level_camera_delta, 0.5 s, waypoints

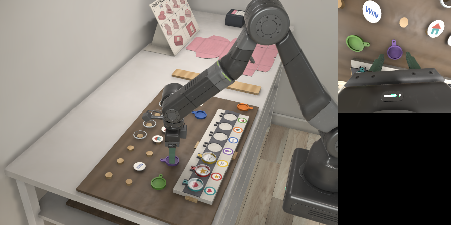R 27 834 972, 0 100 0, 5 0 100, 62. Base. Camera 886, 1 56 83, 100 -2 0

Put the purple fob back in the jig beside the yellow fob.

R500523501 B500500500
